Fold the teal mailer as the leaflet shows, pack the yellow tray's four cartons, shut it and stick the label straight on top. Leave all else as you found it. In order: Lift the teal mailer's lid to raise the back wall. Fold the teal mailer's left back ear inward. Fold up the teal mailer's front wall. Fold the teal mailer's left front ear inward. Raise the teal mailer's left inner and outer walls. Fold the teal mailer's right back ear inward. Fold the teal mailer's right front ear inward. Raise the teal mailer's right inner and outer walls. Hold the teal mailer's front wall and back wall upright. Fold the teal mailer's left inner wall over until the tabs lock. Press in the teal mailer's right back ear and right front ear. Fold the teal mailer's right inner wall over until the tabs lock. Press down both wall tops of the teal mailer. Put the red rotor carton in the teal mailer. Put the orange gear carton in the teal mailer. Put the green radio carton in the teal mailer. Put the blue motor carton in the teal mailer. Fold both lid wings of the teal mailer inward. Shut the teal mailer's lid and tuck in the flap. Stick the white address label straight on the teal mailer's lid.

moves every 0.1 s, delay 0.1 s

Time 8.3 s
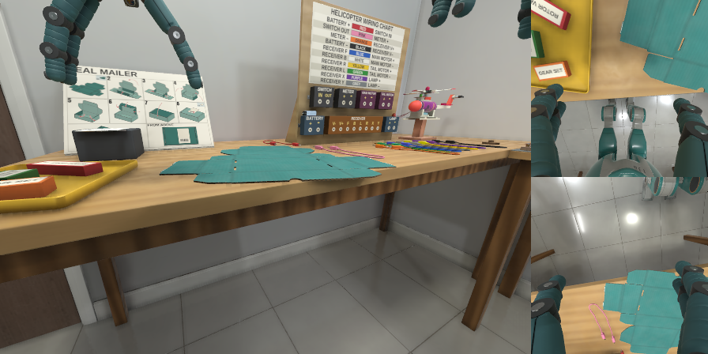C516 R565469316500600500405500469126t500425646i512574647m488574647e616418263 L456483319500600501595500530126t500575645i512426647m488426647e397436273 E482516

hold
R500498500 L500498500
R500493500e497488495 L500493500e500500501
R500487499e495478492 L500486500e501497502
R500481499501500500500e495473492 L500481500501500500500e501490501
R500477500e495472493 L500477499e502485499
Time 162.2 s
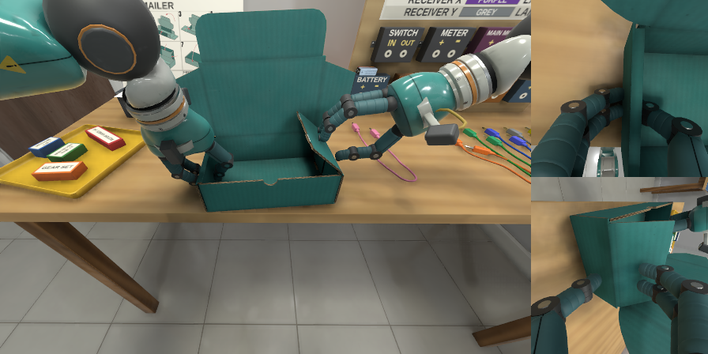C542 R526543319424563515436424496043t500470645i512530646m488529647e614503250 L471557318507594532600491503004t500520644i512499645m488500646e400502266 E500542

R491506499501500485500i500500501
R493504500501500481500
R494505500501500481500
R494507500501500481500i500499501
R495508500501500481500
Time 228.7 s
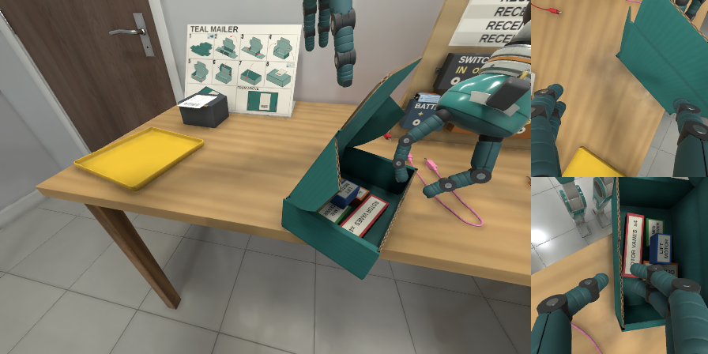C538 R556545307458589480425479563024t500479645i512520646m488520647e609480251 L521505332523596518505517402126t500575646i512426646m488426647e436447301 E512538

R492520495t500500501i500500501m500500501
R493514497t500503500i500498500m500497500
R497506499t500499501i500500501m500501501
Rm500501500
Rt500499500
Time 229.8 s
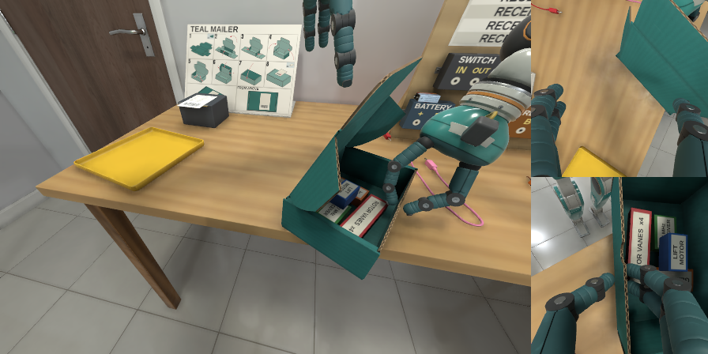C538 R554553305458589480426479564010t500486646i512513647m488513647e608483251 L521505332523596517505517402126t500575646i512426646m488426647e436447301 E512538

Rt500505500i500494500m500494500
Rt500505500i500499500m500494500
Rt500502499i500498499m500498499
Rt500508496i500492496m500494497
Rt500515492i500486494m500489494
Rt500518490i500484493m500486493
hold
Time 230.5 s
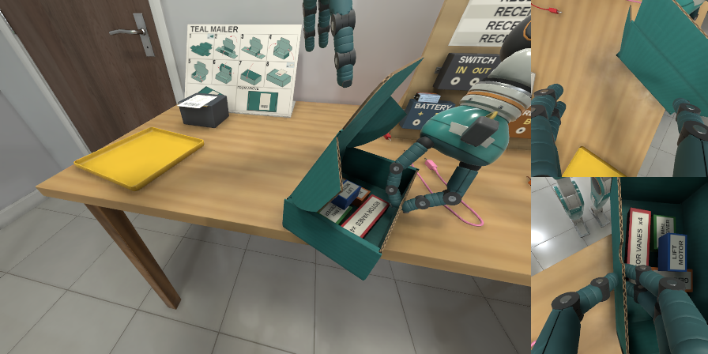C538 R554553305458589480426479564000t500492645i512508647m488506646e608483251 L521505332523596517505517402126t500575646i512426646m488426647e436447301 E512538

hold
Rt500517491i500485493
hold
R500499500
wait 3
R498500500500503500500 L496500503495493499500
R495500499500507500500 L492501506490486497500
R491501498500510500500 L491501508488482497500
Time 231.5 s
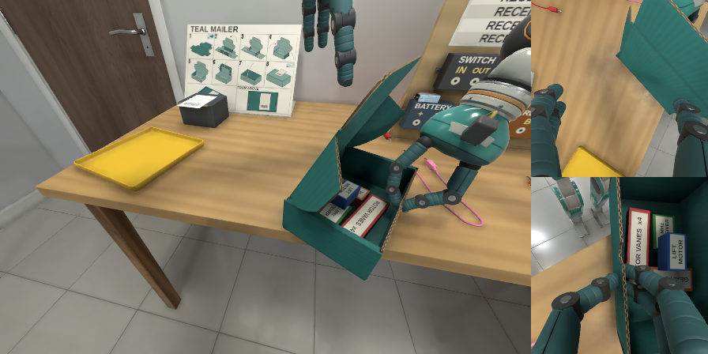C538 R553553305458589482428479566000t500492645i512507646m488506646e609483250 L520505333523596514512512401126t500575646i512426646m488426647e435448301 E512538

R489500498500513500500 L491501508488482497500
R487499498500515501500 L492500507489483497500
R486500498500516501500 L491501507489483497500
R484500498500517500500 L491501507489483497500
R483500498500518500500 L490501507488482497500
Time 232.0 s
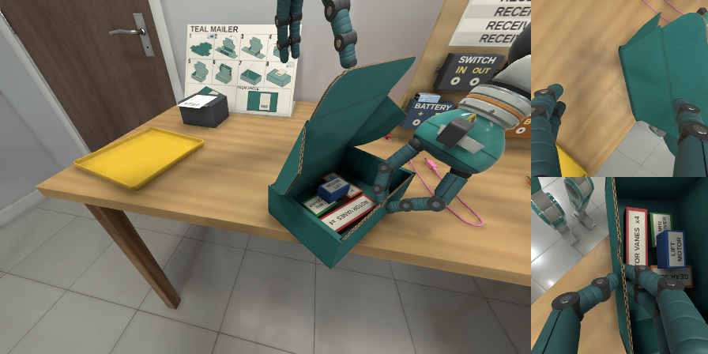C538 R546553304454589493448479583000t500492645i512507646m488506646e612484247 L515506337527596501544489411126t500575646i512426646m488426647e433451301 E512538

R482500499501519500500 L491501507488482497500
R481500499500519500500e502497499 L491502507489483497500
R480499500500518501500e499497502 L490505505489483497500
R480499501500518501500 L489508503489483497500
R479500502500519500500 L489510502489483497500
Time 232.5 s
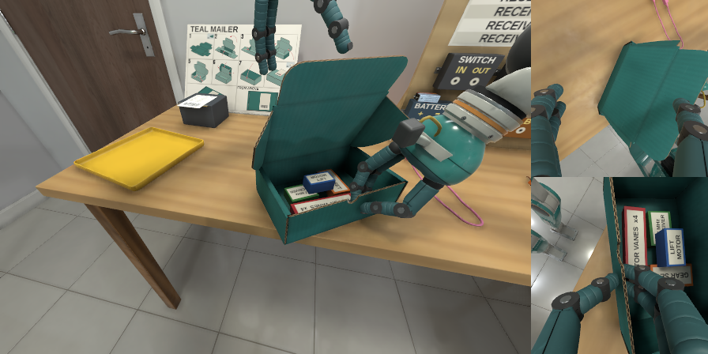C538 R536553304455589510479479596000t500492645i512507646m488506646e612484246 L510507340534594490569468435126t500575646i512426646m488426647e429455301 E512538

R479500502500519500500 L490511501488483497500
R480499502500518501500 L490511502488482497500
R482499503500516501500 L490510502489483497500
R484500503500513500500 L489510501489483497500
R487500502500511500500 L489510501489482497500
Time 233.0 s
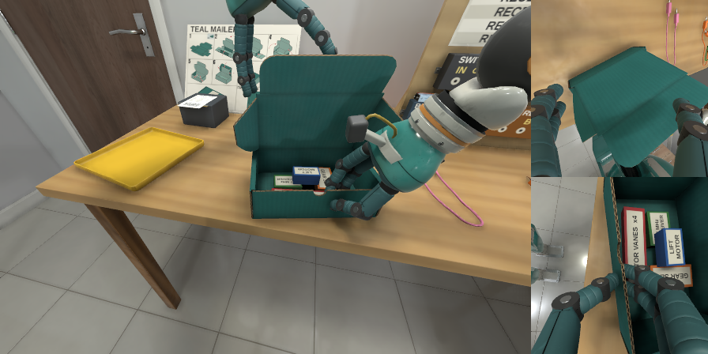C538 R525553306460589523511479597000t500492645i512507646m488506646e607487250 L504513341544588483582453469126t500575646i512426646m488426647e422461300 E512538

R491500502500508500500 L490510501489483497500
R494500501500505500500 L490510501489484497500
L494506501493490498500
R499500500500501500500 L498502500
hold
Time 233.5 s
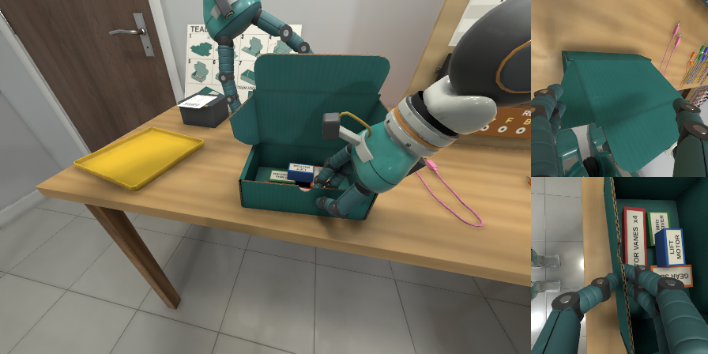C538 R522553307463589528521479596000t500492645i512507646m488506646e605488251 L500517341553583481584446499126t500575646i512426646m488426647e417465299 E512538

hold
R501499500t500513494i500489495m500489495 L493499501504503501500t500496499i500505500m500504500
Rt500504498i500496498m500496498 L486498502508505503500t500488499i500513500m500512500
Rt500499500i500501500m500501500 L483497502510506503500m500512500
R500499499t500498500i500502500m500502500 L483498502510506503500t500490500i500512500m500511500e486489496
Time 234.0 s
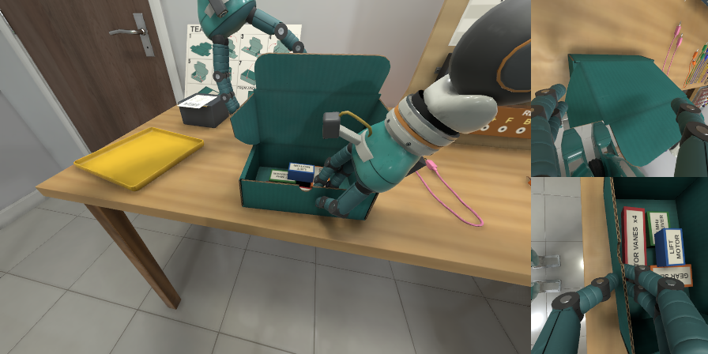C538 R522553307463589528521479595000t500492645i512507646m488507646e605488251 L497517341550585484585448493122t500570646i512432647m488431647e414463298 E512538

R501499499t500497500i500503500m500503500 L483498502510506503500t500493500i500512500m500511500
Rt500496500i500504500m500504500 L485497502510506503500t500494500i500512500m500511500
Rt500488500i500512500m500512500 L491499501506504502500t500494500i500512500m500511500
Rt500490500 L497500500t500494500i500512500m500511500
R500500500m500509500 L500500500t500493500i500512500m500511500
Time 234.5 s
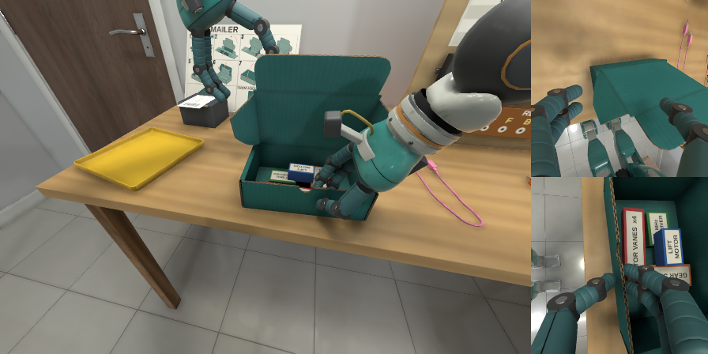C538 R522553307463589528521479595009t500486645i512513647m488512647e606488251 L489516343545589494586455476091t500557646i512450647m488448647e408459296 E512538

Lt500492500i500512500m500511500
Lt500491500i500512500m500512500
Lt500491500i500512500m500512500
Lt500491500i500512500m500512500
Lt500491500i500511500m500512500
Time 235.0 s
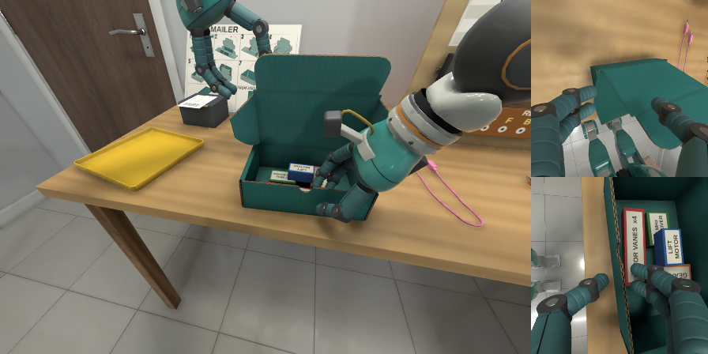C538 R522553306463589528521479595025t500478645i512521647m488521647e606488251 L489515343545589494586455476060t500545646i512469647m488466647e408459296 E512538

Lt500489500i500505500m500507500
Lt500488500i500504500m500506500
Lt500488500m500504500
Lt500495500i500501500m500501500
Lt500491498i500509498m500509498
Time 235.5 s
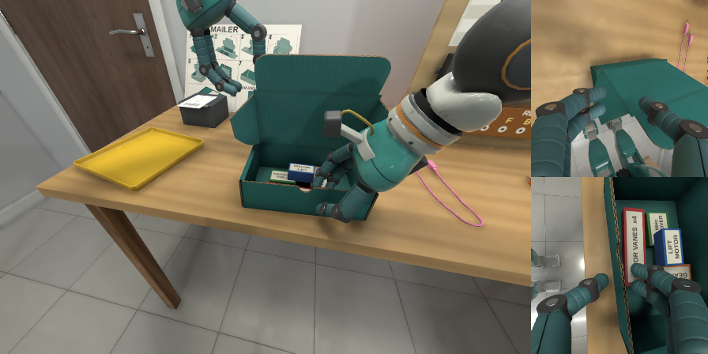C538 R522553306463589528521479595025t500478645i512521647m488521647e606488251 L489515343545589494586455476035t500529646i512477647m488477647e408459296 E512538

Lt500496500i500501500m500501500
R503493497t500499500i500501500m500501500 L497499500502501501500t500491498i500506498m500507498
R508480493 L490498501506504503500t500484494i500510496m500511496
R511474493502496498500e513478496 L484497501509505503500t500500501i500497501m500498501
R511477496504488494500 L483497501510506503500t500504502
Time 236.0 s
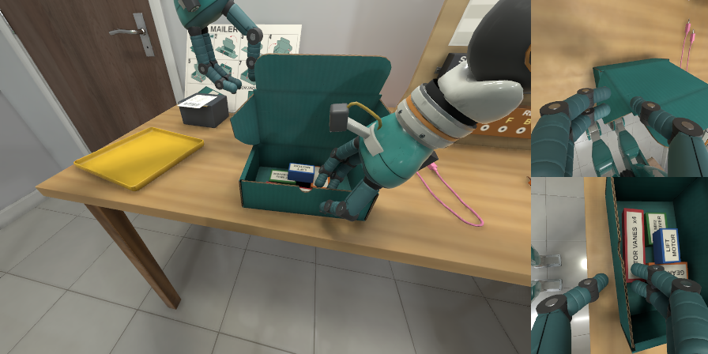C538 R524547305463589528520478595027t500478645i512522647m488522647e609483250 L486515343542591497586459470012t500515642i512486644m488486644e404457295 E512538

R510482500506482490500 L484499501510506503500
R509485501508479488500 L488499500510506503500t500504501i500496501m500496501
R509485502509477488500 L491500497510506503500m500498500
R509485502509477487500 L495500494510506504500
R509485502509476487500 L497500492510506504500
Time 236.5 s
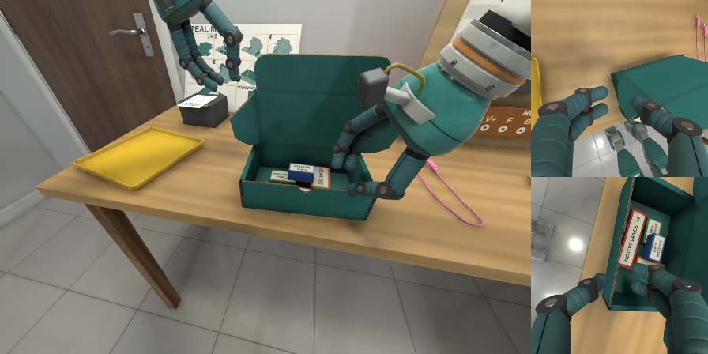C538 R530538305471591528480465592027t500477645i512522647m488522647e611472251 L479514343537592510584471454027t500523645i512478647m488478647e398454291 E512538

R510486502509476487500 L498501492509506503500
R510486502509477487500 L498501492509506503500
R509486501509477487500 L498501492510506503500
R509486501509477487500 L498500492510506503500
R509486502509477487500 L497501492510506503500
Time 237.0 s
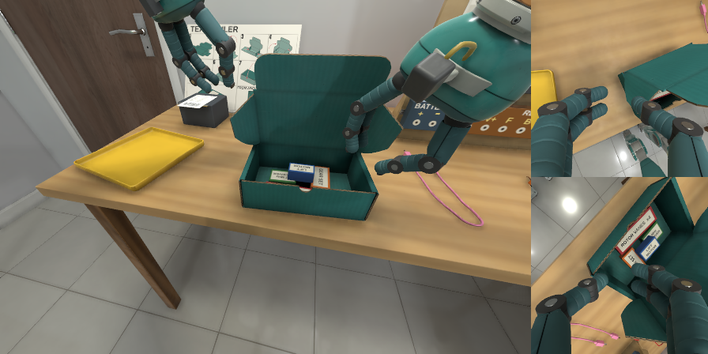C538 R535530306479592533435462566027t500477645i512522647m488522647e612463251 L478515339534591524579486440028t500523645i512478647m488478647e393452288 E512538

R509488502509477487500e502483497 L498501493510506503500
R509491503509477487500e503485497 L498502493509506503500
R508492504509477487500e503488497 L498502492509506503500
R508494504509477487500 L498502492510506504500
R508492504509476487500 L497499492510506504500
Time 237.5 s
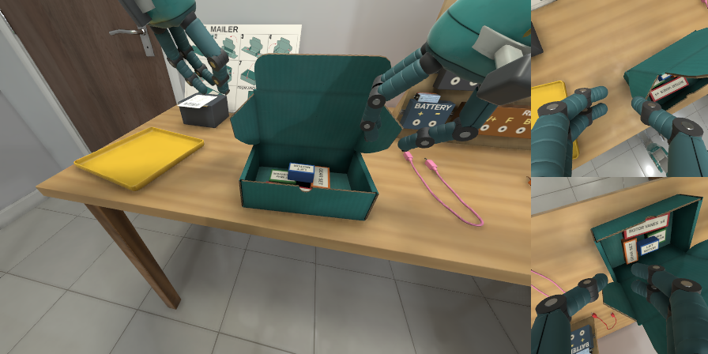C538 R540525307485590540409472529027t500477645i512522647m488522647e613457249 L477515335532588535573501431028t500523645i512478647m488478647e390452287 E512538

R508493504509476487500 L497501492510506503500
R509493504509477487500 L498502492509506503500
R509494504509477487500 L499502492509506503500
R509493504509477487500 L504503492507504502500
R508493504509477487500 L511504491
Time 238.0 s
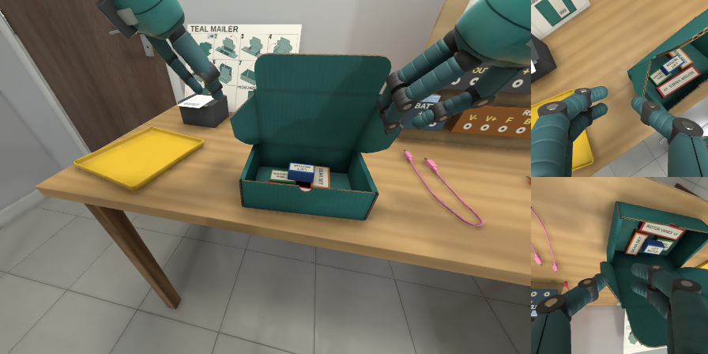C538 R545521310486586550403497478027t500477645i512522647m488522647e617452245 L476516331531582548563520425028t500523645i512478647m488478647e387452285 E512538

R508495507509478488500 L517504490e513502509
R507498512507481490500 L518504490
R506499512505487493500 L514503492
R502501506
R500500502501499499500
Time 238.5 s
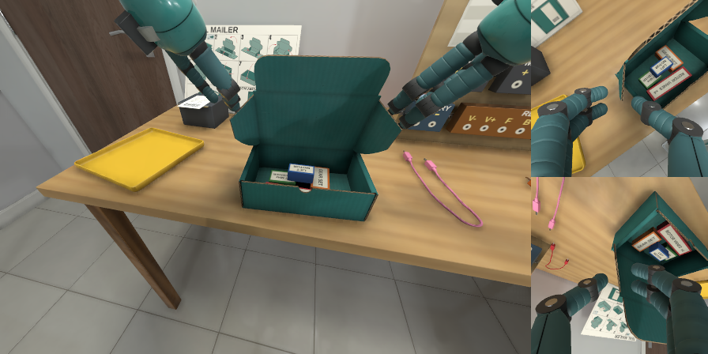C538 R548520314483582555416518448027t500477645i512522647m488522647e618450242 L484518326531581549563521425028t500523645i512478647m488478647e393455288 E512538

hold
R500500499
R500505503t500504500i500495500m500494500 L502505504500501501500t500495500i500505500m500506500
R498514511500499500500 L505515510501502501500
R497522516500499499500i500495500 L508522514501502501500i500505500
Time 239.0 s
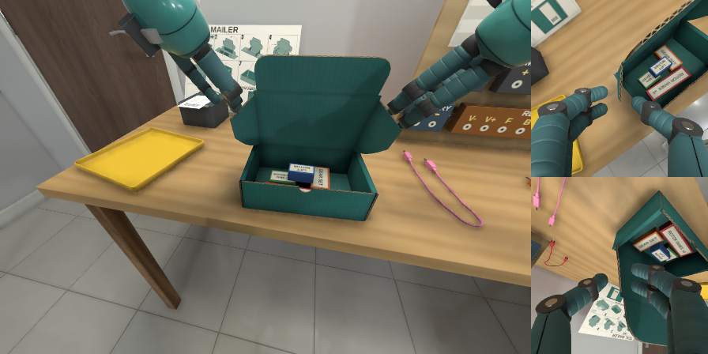C538 R548521316483581556416518448024t500479645i512520647m488520647e617452244 L484520327531581549562522425024t500521645i512480647m488480647e394456290 E512538

R496524517500499498500t500504501i500494500m500494500 L509523516501502501500t500495500i500506500m500506500
R497518513500499499500t500504501i500494500m500494500 L506517513501502501500t500495500i500506500m500506500
Rt500505500i500494500m500494500 Lt500495500i500506500m500506500
R500501500t500506500i500494500m500494500 L501501500t500495500i500506500m500506500
Rt500506500i500494500m500494500 Lt500495500i500506500m500506500
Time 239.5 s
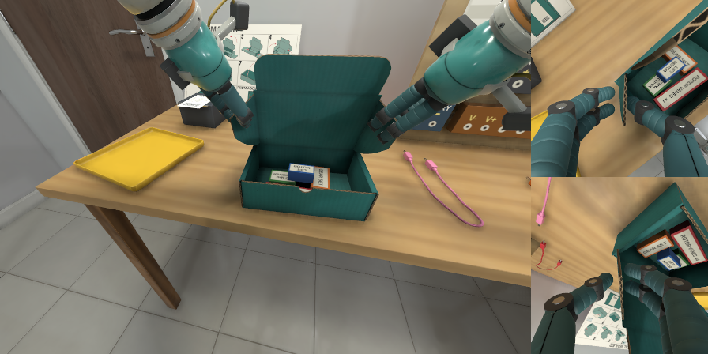C538 R547529322483582555418519447009t500485646i512512647m488511647e614457248 L487528333531581549559524423008t500514645i512488647m488488647e398461292 E512538

Rt500505500i500494500m500494500 Lt500495500i500506500m500506500
Rt500506500i500494500 Lt500495500i500506499m500505499
Rt500502499i500499499m500498499 Lt500497499i500503499
R499500500499503503500t500509496i500494497m500493497 L500500499497496498500t500490495i500507496m500508496
R497501499498508508500t500515492i500489494m500487494 L502501498493489493500t500484491i500512493m500513493
